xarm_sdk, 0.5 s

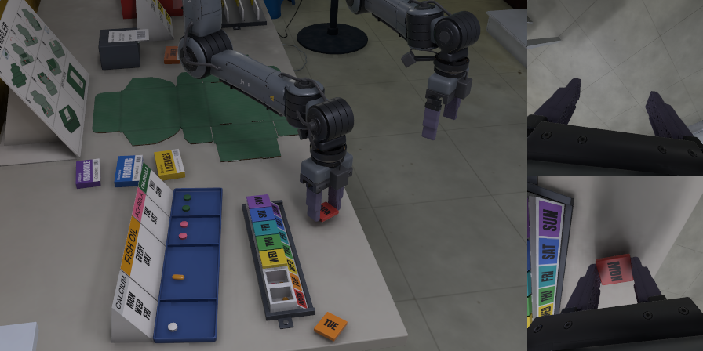R 393 -310 834, 0 0 -100, 26 96 0, 45. L 492 -16 929, 0 0 -100, 0 100 0, 94. Base. Camera 925 -1210 1669, -49 64 -59, 80 61 0
right.set_servo_cartesian([392.9, -309.9, 833.9, 179.9, -0.2, 164.8])
right.set_gripper_position(407)
left.set_servo_cartesian([492.2, -16.4, 929.0, 180.0, 0.0, 180.0])
left.set_gripper_position(850)
base.move(0.0, 0.0, 0.0)

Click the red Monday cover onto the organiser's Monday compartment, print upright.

right.set_servo_cartesian([406.0, -353.2, 869.6, 179.9, 0.0, 118.2])
right.set_gripper_position(316)
left.set_servo_cartesian([492.6, -16.6, 929.1, 180.0, 0.0, 180.0])
base.move(0.0, -0.1, 0.0)
